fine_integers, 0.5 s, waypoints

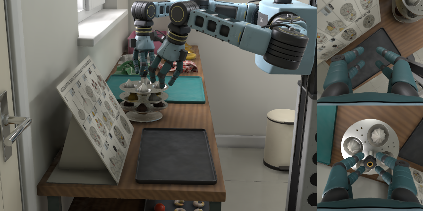R 540 11 179, 0 0 -100, -42 91 0, 24, tips 19 -20 131, 19 20 131, -19 20 131, -19 -20 131. L 459 309 221, 28 -20 -94, -57 -82 0, 26, tips 19 21 131, 19 -21 131, -19 -21 131, -19 21 131. Base. Camera 405 1661 564, 5 -95 -30, -100 -5 1
53998,1073,17907,6780,-30641,-9,2393,1887,-2003,13078,1857,2010,13070,-1857,1952,13069,-1857,-1985,13067,45876,30858,22085,28567,-8972,5014,2574,1884,2084,13138,1857,-2109,13130,-1857,-2085,13092,-1857,2108,13093,0,0,0

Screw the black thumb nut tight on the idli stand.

53939,1037,17857,23135,-21304,27,2420,1886,-2007,13075,1857,2066,13078,-1857,2016,13073,-1857,-1989,13070,45877,30846,22095,28579,-8978,5012,2557,1884,2088,13135,1857,-2116,13125,-1857,-2094,13087,-1857,2117,13088,2,4,-2
